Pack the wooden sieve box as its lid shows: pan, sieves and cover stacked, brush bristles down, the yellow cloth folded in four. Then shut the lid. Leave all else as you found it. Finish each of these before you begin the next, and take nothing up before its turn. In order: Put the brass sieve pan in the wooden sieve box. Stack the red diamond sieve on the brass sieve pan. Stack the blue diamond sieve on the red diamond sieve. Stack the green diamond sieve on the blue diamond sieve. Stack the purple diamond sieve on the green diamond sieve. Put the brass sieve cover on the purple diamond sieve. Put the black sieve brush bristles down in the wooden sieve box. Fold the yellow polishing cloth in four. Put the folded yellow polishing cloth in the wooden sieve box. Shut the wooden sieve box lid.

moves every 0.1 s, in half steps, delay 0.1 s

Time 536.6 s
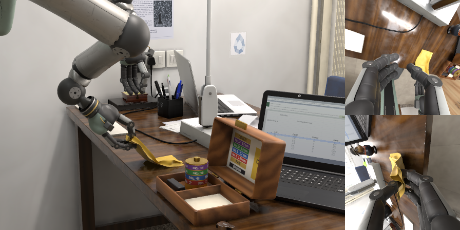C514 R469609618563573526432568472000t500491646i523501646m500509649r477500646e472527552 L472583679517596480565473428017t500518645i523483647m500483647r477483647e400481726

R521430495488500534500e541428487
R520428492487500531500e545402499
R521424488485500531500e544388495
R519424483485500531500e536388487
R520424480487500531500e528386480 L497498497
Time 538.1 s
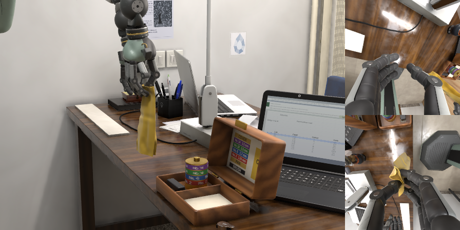C514 R479571611510599504408510462000t500492646i523501646m500509649r477500646e487475541 L472583679517596480565473428017t500518645i523483647m500483647r477483647e400480726

hold
hold
hold
hold
hold
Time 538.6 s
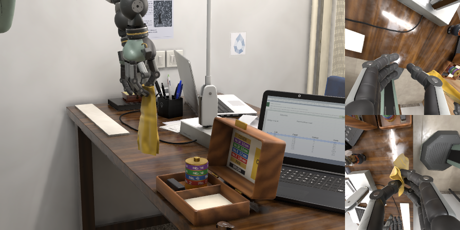C514 R479570611510599504408510462000t500492646i523501646m500509649r477500646e487475541 L472583679518596480565473428017t500518645i523483647m500483647r477483647e400480726

hold
hold
hold
hold
hold
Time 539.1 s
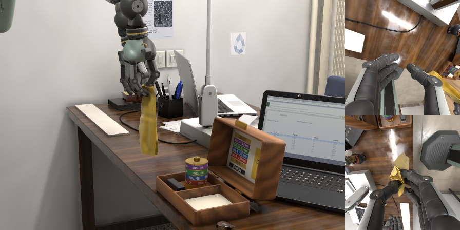C514 R479570611510599504408511462000t500492646i523501646m500509649r477500646e487475541 L472583679518596480565473428017t500518645i523483647m500483647r477483647e400480726

hold
hold
hold
hold
hold
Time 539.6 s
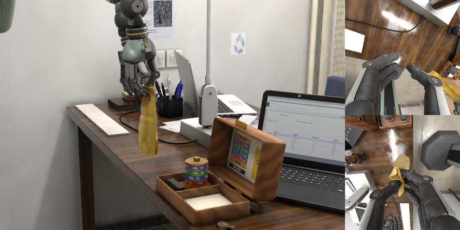C514 R479570611510599504408511462000t500492646i523501646m500509649r477500646e487475541 L472583679517596480565473428017t500518645i523483647m500483647r477483647e400480726

hold
hold
hold
hold
R505496474e500478483
R513494447499500502500e501466456
